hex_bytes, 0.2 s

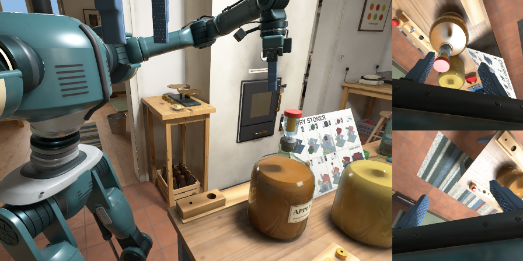R -66 -8 298, 0 100 0, 24 0 97, 110. L 209 108 623, 11 99 -3, 30 0 95, 80. Base. Camera 543, 0 37 93, 100 -1 0

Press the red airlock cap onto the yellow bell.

80080080080080080000089384A7F1800800800469800800800
